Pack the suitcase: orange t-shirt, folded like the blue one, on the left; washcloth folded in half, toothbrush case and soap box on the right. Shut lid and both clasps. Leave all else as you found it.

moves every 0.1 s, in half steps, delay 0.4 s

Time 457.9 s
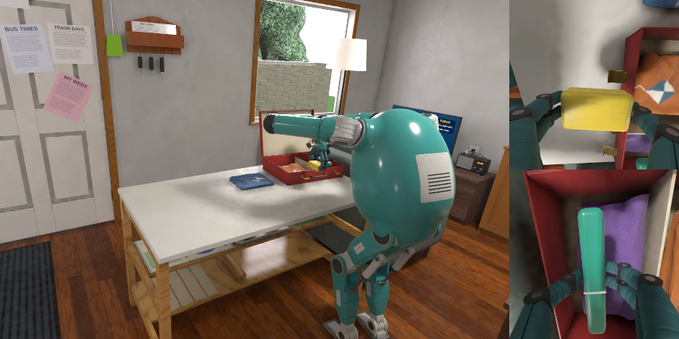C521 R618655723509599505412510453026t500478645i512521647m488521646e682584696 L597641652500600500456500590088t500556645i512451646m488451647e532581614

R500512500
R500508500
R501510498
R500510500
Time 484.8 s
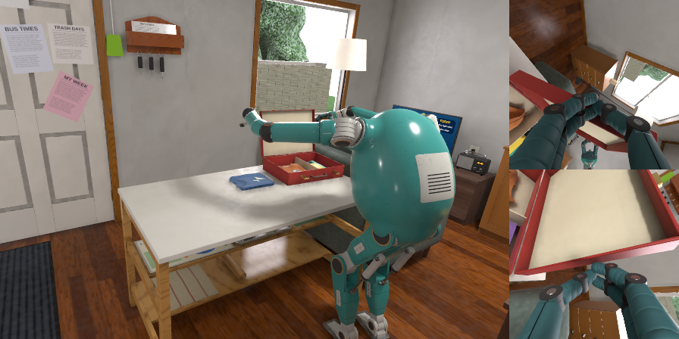C521 R615610779416546528472419552000t500495645i512504646m488503646e704588700 L517610725524547585472419552000t500506645i512497646m488498646e528589605

R501496477494498498500 L517496487495500496500
R504496476495498496500 L518496485495500496500
R505496474495498496500 L518496483495502496500
R505498474494498498500 L518496483495502496500
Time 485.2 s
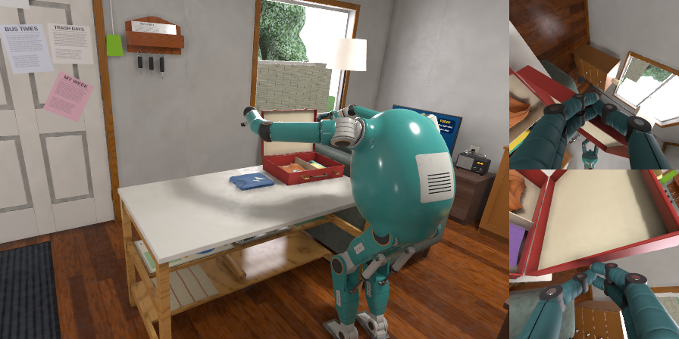C521 R616609776416548526472421555000t500495645i512505646m488503646e708587700 L519609723524549584471421554000t500507645i512498646m488498646e527588603

R505498472494498498500 L518498483495502496500
R505500472493498496500 L519498481493502496500
R503500472493498496500 L519500481493500496500
R505500472494498498500 L519500481495500496500
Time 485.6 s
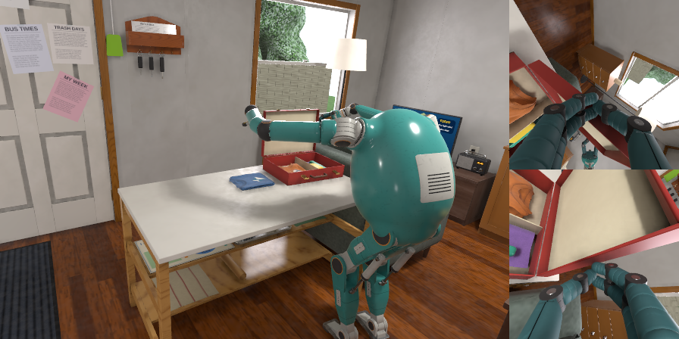C521 R619609772418551524470424557000t500495645i512505646m488503646e713586700 L521609718525551582469424557000t500507645i512498646m488498645e525586599

R505502472494498498500 L519500481495502496500
R505502472492498497500 L519502481493502496500
R505504472493498496500 L519502481493502496500
R505504472493498496500 L518504483495500496500
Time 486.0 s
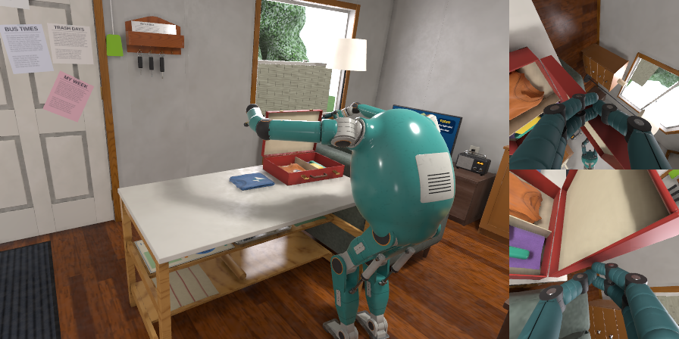C521 R622608767419554522468427561000t500495645i512505646m488503646e720585700 L524608713526555580467428561000t500507645i512498646m488499645e523583593

R505504472492498497500 L518504483495500496500
R505506474494498498500 L518504483495502496500
R503506473495498496500 L518506483495502496500
R504506476495498496500 L518506485495500496500
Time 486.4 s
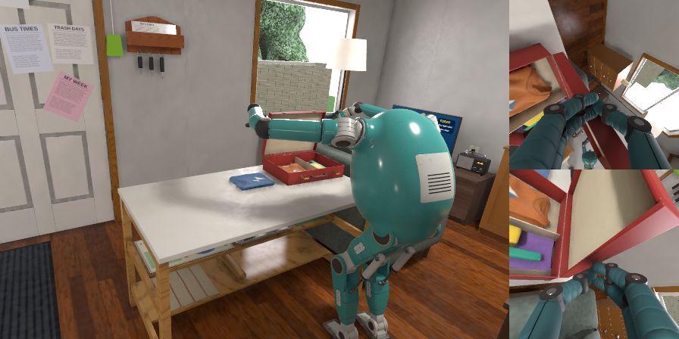C521 R624609762420557520466431564000t500495645i512505646m488503646e723585699 L526609709528557577466431564000t500507645i512498646m488499645e522582591

R504508476494498498500 L518506485495500496500
R504508476494498498500 L515506486495502496500
R501508477494498498500 L515506486495502496500
R501508479494498498500 L515506488
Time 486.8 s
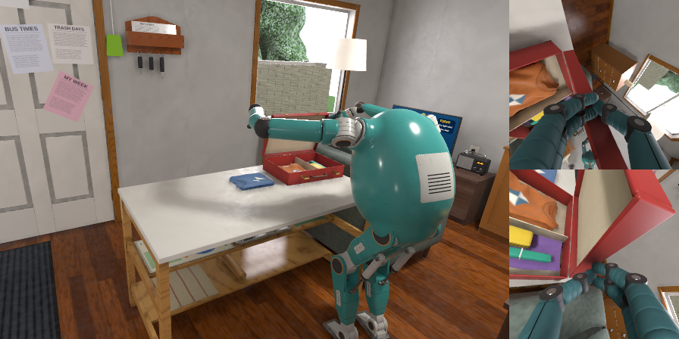C521 R626609758422559518465434566000t500495645i512505646m488503646e727584699 L529610704529559575464434566000t500507645i512498646m488499645e522580587

R503508480494498498500 L514506490497500497500
R502508482 L514506490495500496500
R500506483496498499500 L513506492
R499506485497500497500 L513506494496502499500
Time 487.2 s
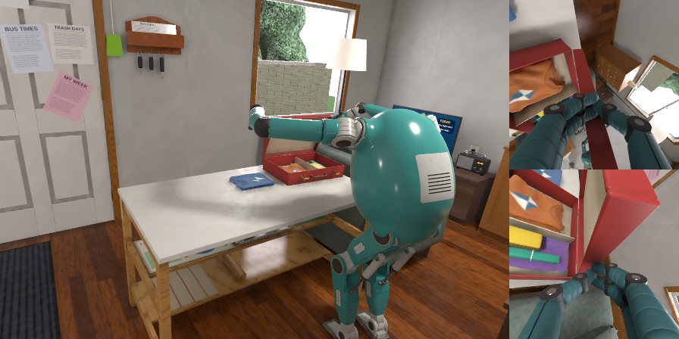C521 R629611753422561515464437569000t500495645i512504645m488503646e731584698 L531611700530562573463437569000t500507645i512498646m488499645e521579583

R498504487 L511506498
R496502492498498499500 L508504501
R494502494 L508502503501500498500
hold
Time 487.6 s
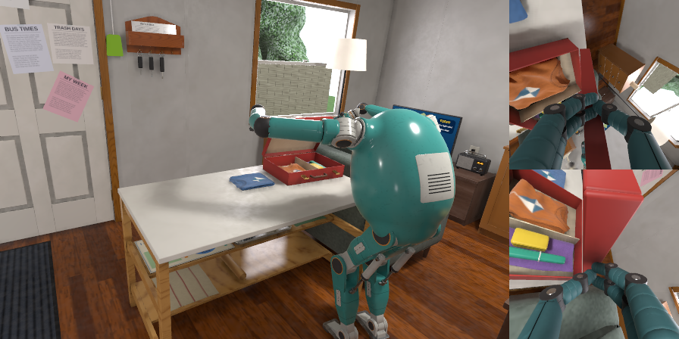C521 R630612751423562514463439570000t500495645i512504645m488503646e733584697 L532612698531563571462439570000t500507645i512498646m488498645e521578581

hold
R494502494 L508502503
R497504490498498499500 L509504499498500499500
R499506485496498499500 L510506495497500497500
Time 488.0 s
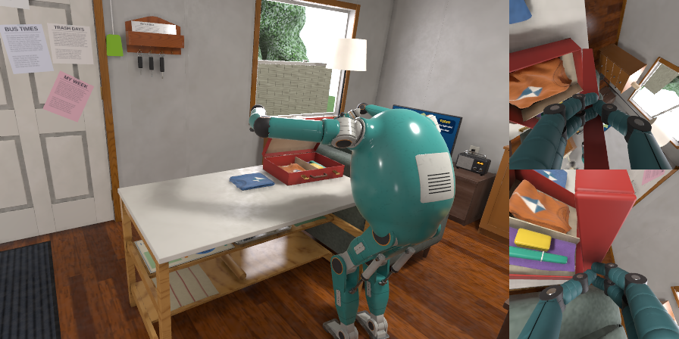C521 R630612750424563513463440571000t500495645i512504645m488503646e734583697 L533613697531563571462440571000t500507645i512498646m488499645e521578581

R501508484496500499500 L513506494
R501508484496500499500 L513508492496502499500
R502508482496498499500 L514508490496502499500
R502510482494498498500 L514510490497500497500
R502510482494498498500 L514510490497500497500
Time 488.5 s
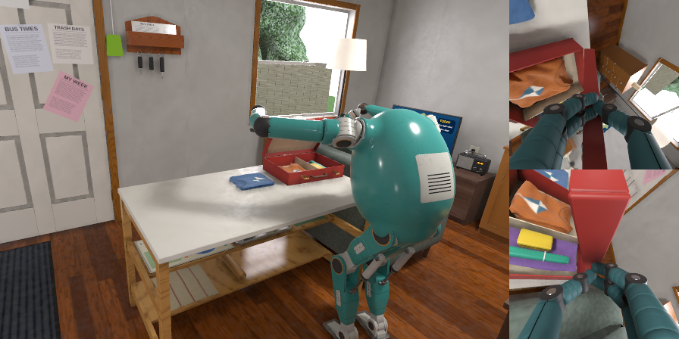C521 R631613749424564512462441571000t500495645i512504645m488503646e734583697 L533613696532564570461441571000t500507645i512498646m488499645e521577580

R503512480494498498500 L514510490495500496500
R503512480494498498500 L515512488495500496500
R503512480 L515514488497502497500
R503514480496500499500 L515514488497502497500
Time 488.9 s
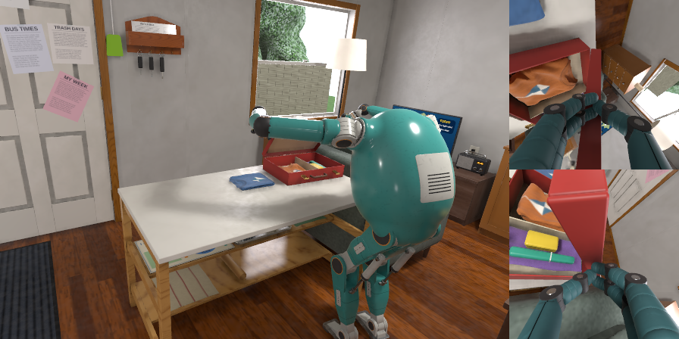C521 R632615746425565511462443573000t500495645i512504645m488503646e737584696 L535615693533565568461444573000t500507645i512498646m488499645e520577578

R503514478496500499500 L515514488
R503516478496498499500 L515514486498500499500
R503516478496498499500 L515516486497500497500
R503516478496498499500 L515518486497500497500
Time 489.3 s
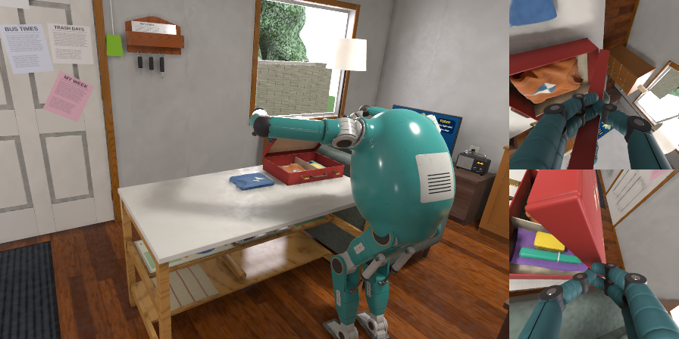C521 R634617743426566508460446574000t500495645i512504645m488503646e739584695 L537618689534567566460447575000t500507645i512498646m488498645e520576576

R503516478496498499500 L515516488
R503518480 L515518488499500497500
R503518480496500499500 L515518488497502497500
R503518480 L515518488
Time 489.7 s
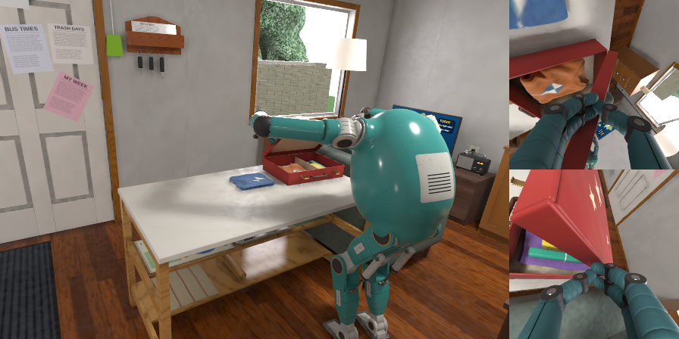C521 R636621739427568507460449576000t500495645i512504645m488503646e741585694 L538621686535568565459449576000t500507645i512498646m488498645e520576573

R503520480496498499500 L515520488497500497500
R503520480 L515520488
R502520482496498499500 L515520488499500497500
R502520482 L514520490497500497500
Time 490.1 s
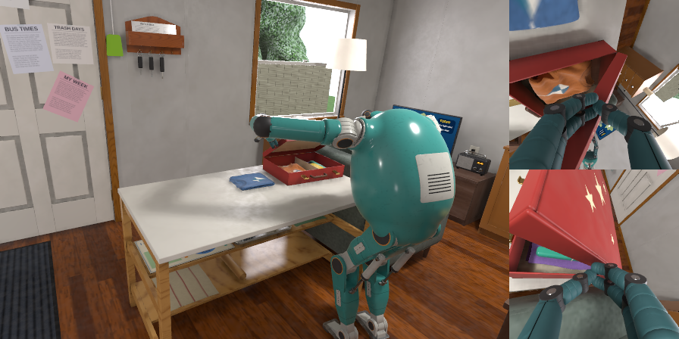C521 R638625736428569506459451577000t500495645i512504645m488503646e744585693 L540625682536569563459451577000t500507645i512498646m488498645e520575571

R502520482498500499500 L514520490
R501520484496500499500 L514520490498502499500
R501520484 L513522492497502497500
R501520484496498501500 L513522492
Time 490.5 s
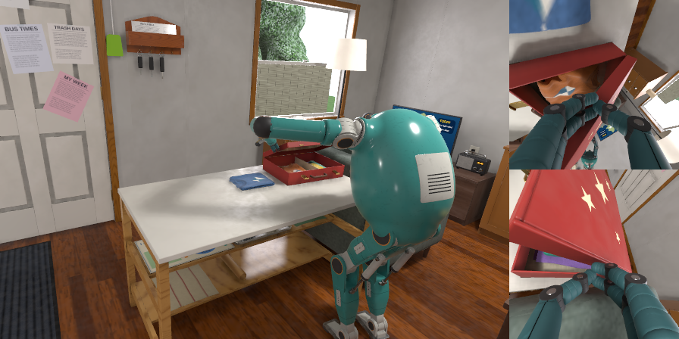C521 R640629732429570504458453578000t500495645i512504645m488503646e746587692 L542630679536570562458453577000t500507645i512498646m488498645e520575569

R499520485 L511520491499500497500
R498520487498498499500 L511520493498500499500
R498520487498498499500 L511520493496502499500
R498520487496500499500 L510520495
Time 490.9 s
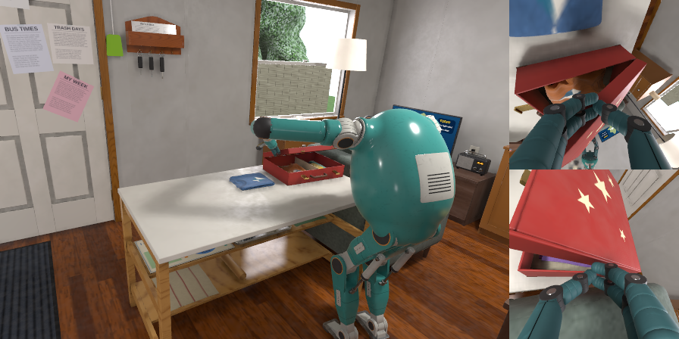C521 R641634730429571503458455579000t500495645i512504646m488503646e747588691 L543634677537571560458455579000t500507645i512498646m488499645e520576569

R498520487 L510520495499500497500
R498518489 L510518495499500497500
R498518489497498501500 L510518497
R498516489496498499500 L510516497499502497500
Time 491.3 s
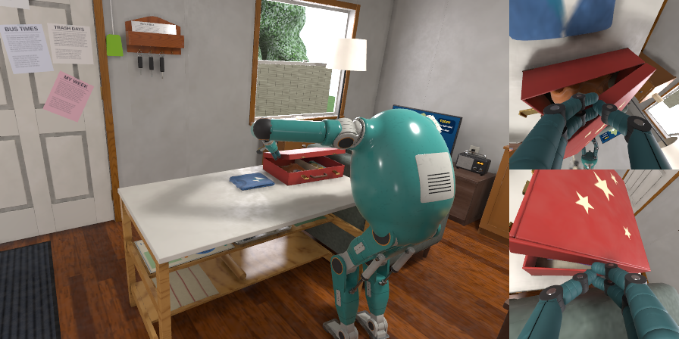C521 R642639728430571501458457580000t500495645i512504646m488503646e748590690 L544639675537572559457457580000t500507645i512498646m488499645e520578568

R495514490 L510516497
R495514490 L509514499499500497500
R495514490497498501500 L509514499
R494512492 L509512499
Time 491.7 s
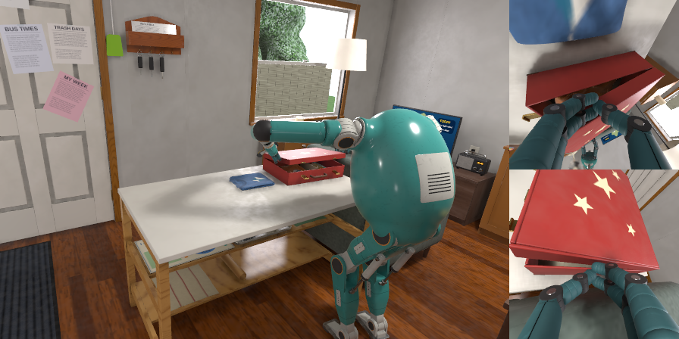C521 R643643727430572501458458580000t500495645i512505646m488503646e748592690 L545644674538572558457459580000t500507645i512498646m488499645e520579568

R494508492 L508508501498502499500
hold
hold
hold
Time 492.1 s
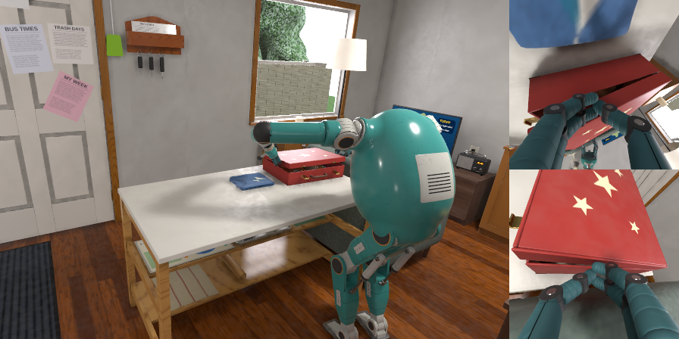C521 R643646726431573499457460581000t500495645i512505646m488503646e748593690 L545647673539572557456460580000t500507645i512498646m488499645e520581568

R494500494 L508500501
L508502501
R494502492498498499500 L508502501
R494504492 L508504501
R494504492 L508504501
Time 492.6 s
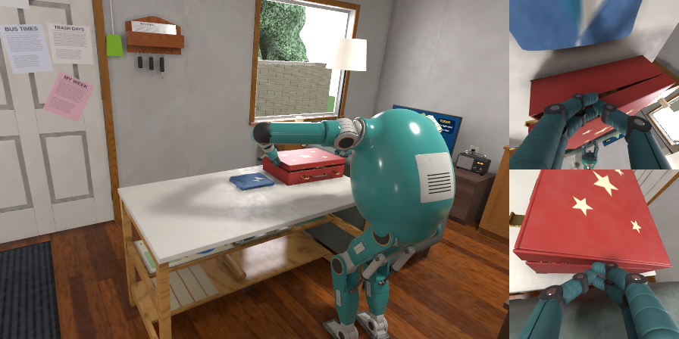C521 R643648726431573499457460581000t500495645i512505646m488503646e748594690 L546648673539573556457461581000t500507645i512498646m488499645e520582569

R494504494 L508504501
R494504494497500501500 L508504501499500497500m500499501
R494506492 L508506501
R494506492 L508506501
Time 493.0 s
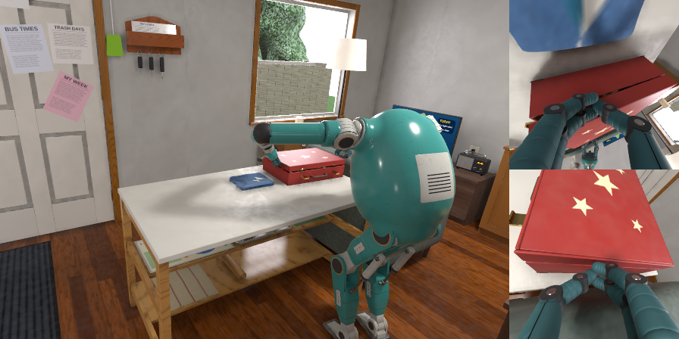C521 R644649726432573499457461581000t500495645i512505646m488503646e747594690 L546649673539573556457461581000t500507645i512498646m488499645e520582569

R494506492 L508506501501502498500
R494508492 L506508500m500498501
R494510494498498499500 L506510500
R494510494 L506510502498500499500t500499499
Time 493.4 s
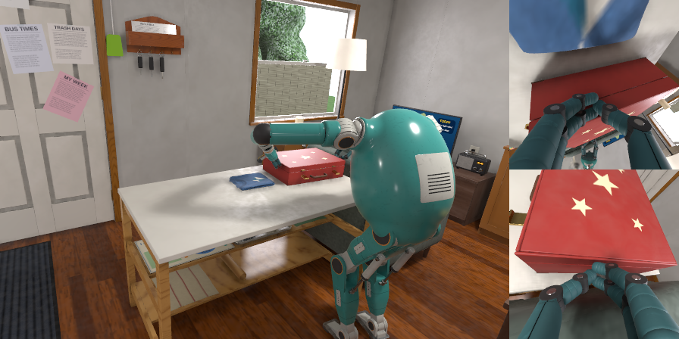C521 R644650725431573499457461582000t500495645i512505646m488503646e747595690 L546650672539573556456462581000t500507645i512498646m488500645e520583569

R494510494498498499500 L506510502
R494510494 L506508502
R494510494 L506510502
R494510494 L506510502
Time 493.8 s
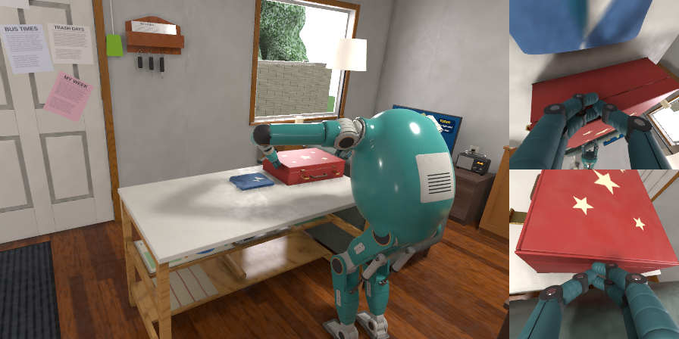C521 R644651725431573498457462582000t500495645i512505645m488503646e747595689 L546652672540573556456462581000t500507645i512498646m488500644e521584569

R494510494 L506508500
L506506500m500497502
hold
L506504502m500496502
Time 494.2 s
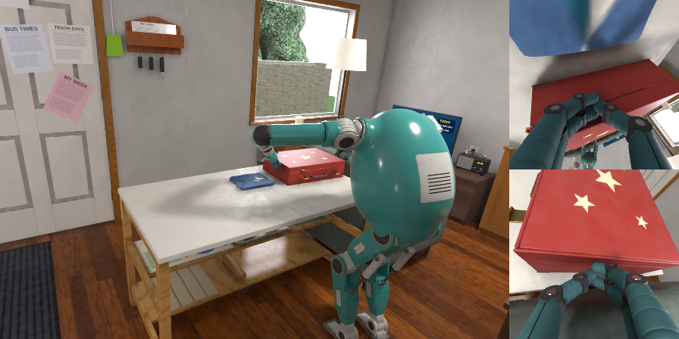C521 R644652725432573498457462582000t500495645i512504645m488503646e747596689 L546653672539573556456462581000t500508644i512498646m488500644e521584569

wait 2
R497504497 L502504501
R501502498 L501502498
R502500501i500499500 L497500497t500499500
R505498504t500504498i500498499m500497498 L495498496
R507498504t500502499i500499500m500498499 L493498496
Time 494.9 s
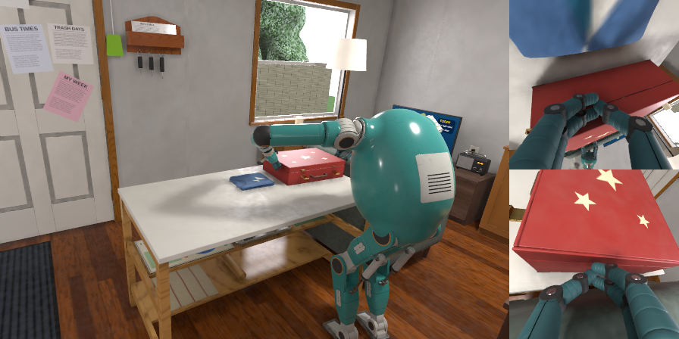C521 R644653725432573497457462582000t500495645i512504645m488503646e747597689 L546653672539573556456462581000t500508644i512498646m488500644e521585569

R509498505t500504498i500497499m500496498 L492498497
R509496503503496497500t500510495i500493497m500492496 L494498498
R510494501506494496500t500514492i500489495m500488494 L496496499498500499500t500499500m500501500
R509492499508490494500 L498492499496500501500
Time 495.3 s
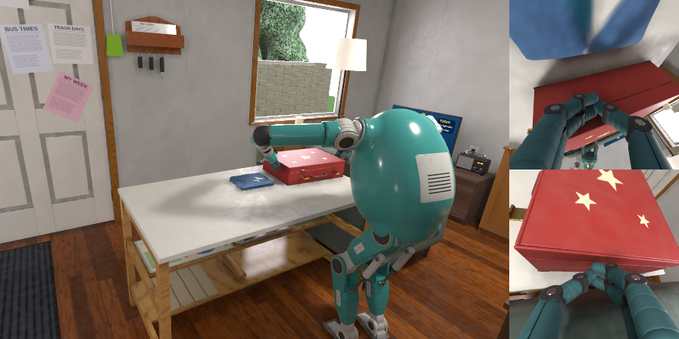C521 R644653725432573497456462582000t500495645i512504646m488503646e747597689 L545653671540573555456462581000t500507644i512498646m488497646e521585569

R510488495509486492500m500489495 L498488499494500504500
R512484489511486493500 L500486500492498506500
R513482486511486491500t500512494 L500482500492498506500
R515480480511484491500 L498478499492498506500
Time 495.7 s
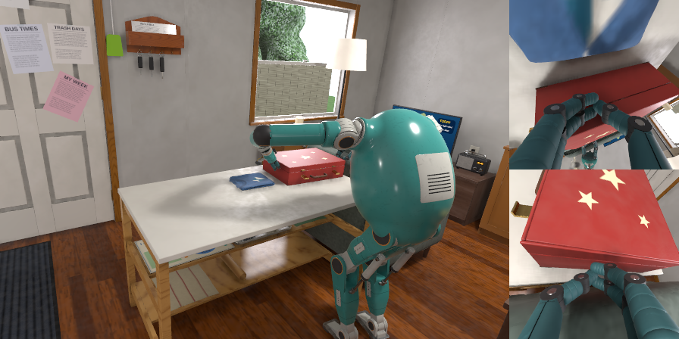C521 R646651725433574497453461579000t500497644i512503645m488502646e748596689 L544653671540574555456463582000t500507645i512498646m488497646e521584568

R516478478511484491500 L498476499490498505500
R517478476511484491500 L500474500490498505500
R517480474511482491500 L500476500492498506500
R518482472511482491500 L500478500492498506500
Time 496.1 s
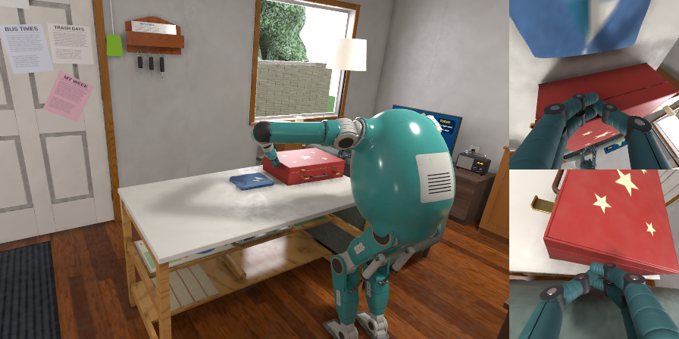C521 R649648723439579496442458570000t500497644i512502645m488502646e749592689 L544649671536578551457466583000t500507645i512498646m488498646e520581570

R517486474512482489500t500506496i500496498m500495497 L500480500489498507500
R515492474514482490500t500499500i500501501m500499500 L501484503489500507500
R514496471514482490500i500502501m500501500 L503490503489498507500
R512500466515478488500 L508492507487498506500
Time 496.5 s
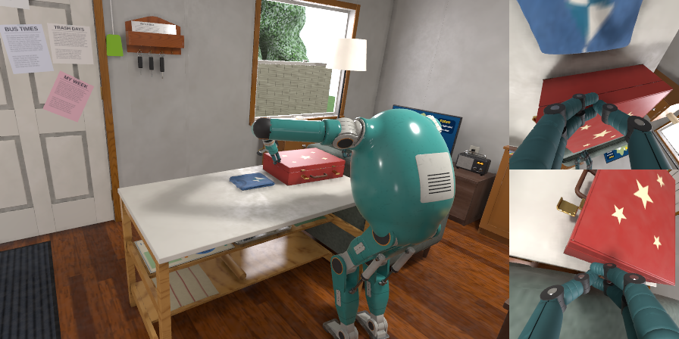C521 R653644717444583496431457558000t500497644i512502645m488502646e752587688 L544644671532583546456470585000t500507645i512498646m488498646e520577571

R507500460517476487500 L513492511487498506500
R502502452517478487500m500499500 L519494513487498508500
R497504446517478487500e489490507 L523494514489498509500
R494504443515476488500 L525494519489498509500
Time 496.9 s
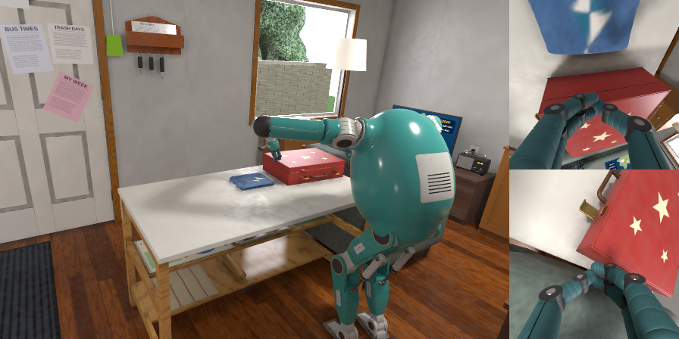C521 R656642711452588498420457543000t500495644i512504646m488503646e754583687 L544641671527588539457475587000t500507645i512498646m488498646e520576574

R490504442515476488500 L527494520487496508500
R488508443517478487500i500499500 L531496521487496508500
R482506447517478487500 L530496523489498507500
R481506451515478488500 L529496520489498507500
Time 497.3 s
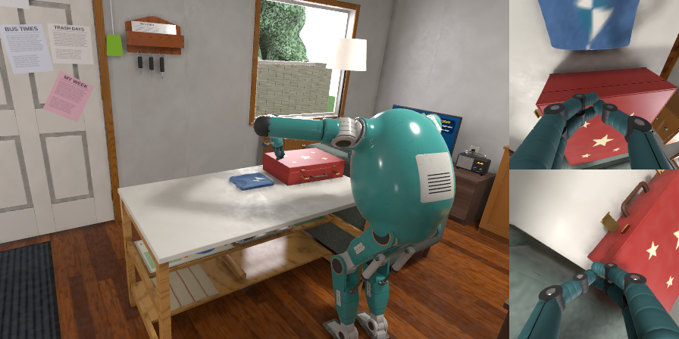C521 R656643699461592503410462520000t500495644i512504646m488504646e753581689 L549639674521593530457482588000t500507645i512498646m488498646e521578584

R481506457515478488500 L528498518489498509500
R478506465517478489500 L528498518487498508500
R477508473517480489500 L524500517487498506500
R478512478514482490500 L520500515490498505500
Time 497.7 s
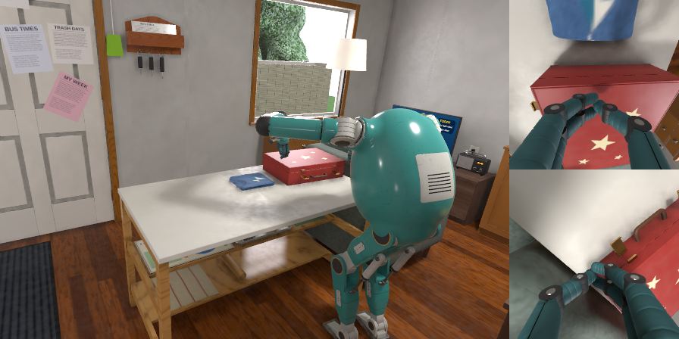C521 R654644688469595508405469501000t500495644i512504646m488504646e747583692 L554639678516596522456487589000t500507645i512498646m488498646e523579592

R477514481511484491500 L517500512492498506500
R477516486511484491500 L516502510494498506500
R479518487511484491500 L514504509494498504500
R480520485511486491500m500498499 L512506508494500504500
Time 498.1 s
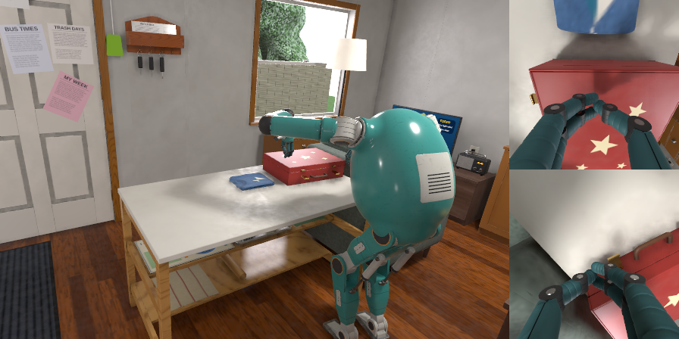C521 R649646681475596515404478483000t500495644i512504646m488504646e736587696 L560638682510599513455493589000t500507645i512498646m488498646e526580603

R481522487509486492500t500502500 L513508506492500504500
R483524488509486492500 L513510506492498504500
R483524488511488493500 L511508506494498504500
R483524488508488494500 L509508505497500503500
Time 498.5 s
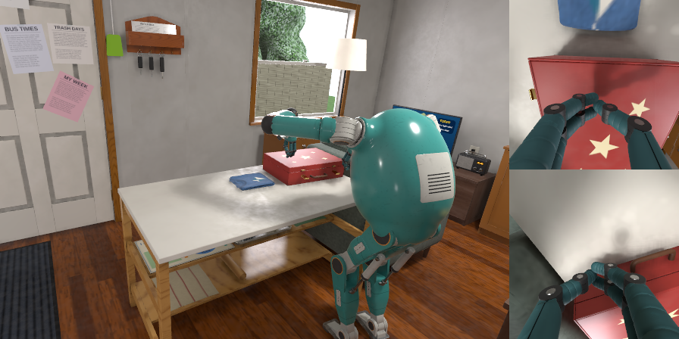C521 R645650678480596521406486470000t500495644i512504646m488504646e725591698 L563639684506599508454496589000t500507645i512498646m488498646e529581610

R485524488508488494500 L509510503495500502500
R487522489508490494500 L508510503495498502500
R488520492508490494500t500501499m500499499 L505508504497498503500
R491512495 L503506503
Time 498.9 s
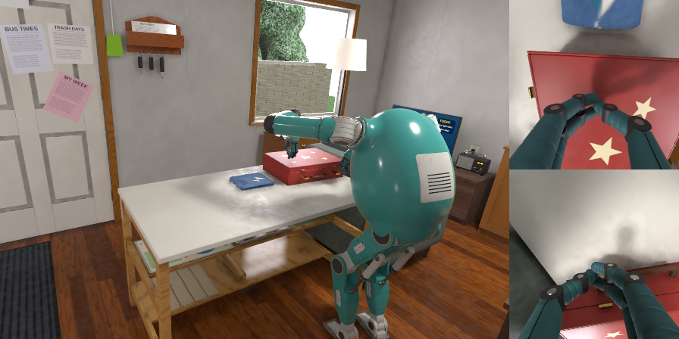C521 R641655675483595526408494460000t500496645i512504646m488503646e715594699 L565641685503600503453499588000t500507645i512498646m488498646e532582615

L502502501
Ri500499499
hold
hold
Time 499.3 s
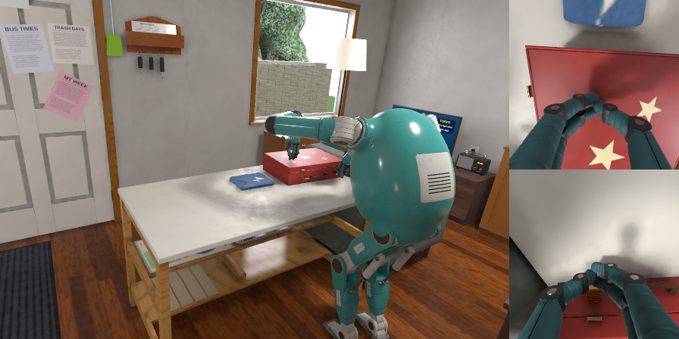C521 R638660674484594530412501453000t500495645i512504646m488504646e708598698 L567643686501600500453500588000t500507645i512498646m488498646e534583618

Rt500502500m500498500 L500504500
L500508500
L500510500
L500510500
Rt500501499 L500510500
Lt500494497i500505498m500505498
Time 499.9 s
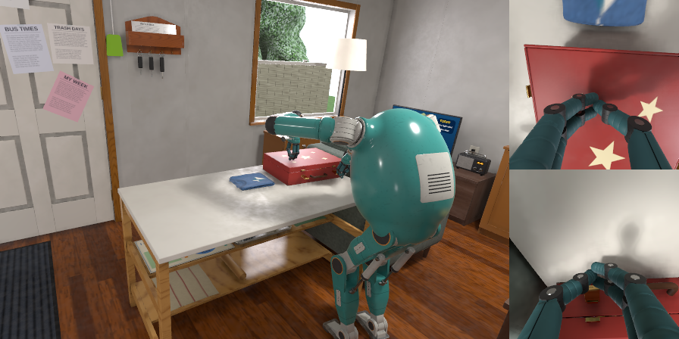C521 R638660674484594531412501453000t500496645i512504646m488504646e708598698 L567643686501600500453500588000t500507645i512498646m488498646e534583618

Ri500499500 L501510498t500488494i500509496m500509496
R500500500 Lt500486493i500510495m500511495
R500500500t500502499m500498499 L500510500
L500510500
Lm500509496
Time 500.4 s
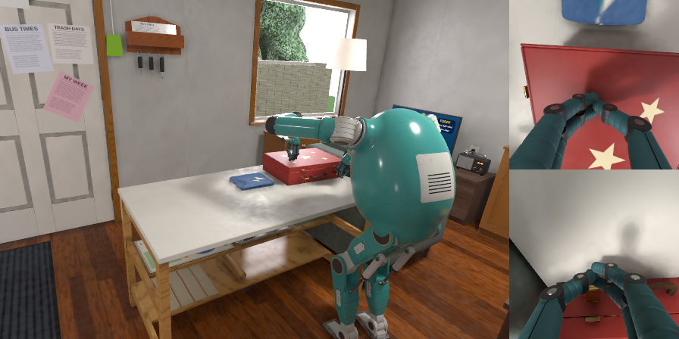C521 R638660673484594531412501453000t500496645i512504646m488504647e708598698 L567644686501600501453500588000t500507644i512498646m488498646e534584618

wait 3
Rt500501499m500499499
hold
L500508500
hold
Rt500502500m500498500
hold
hold
R499506502
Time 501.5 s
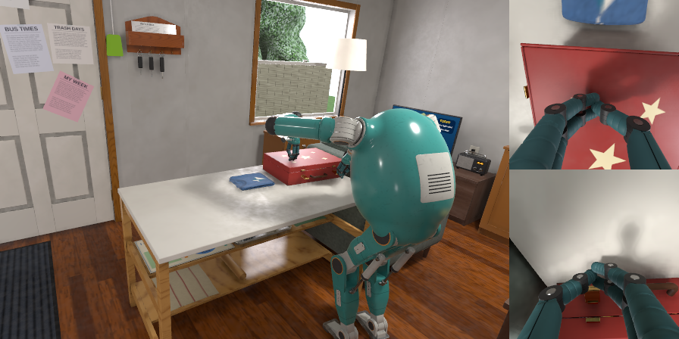C521 R638660673484594531412501453000t500495645i512504646m488503647e708598698 L567644686501600500453500588000t500504643i512499645m488499645e534584618

R501510503t500501500m500499499 L500510500
R501512503
R501512503
R501512504
R499510504
R498510506e501498503
R498510506
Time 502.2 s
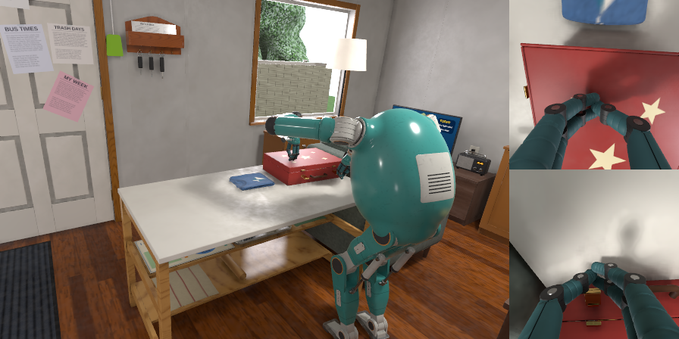C521 R638661674484594531412501453000t500495645i512504646m488504647e708599698 L567644686501600501453500588000t500504643i512499645m488499645e534584618

R500508506
R500508506497500501500
R497506508
R495504509
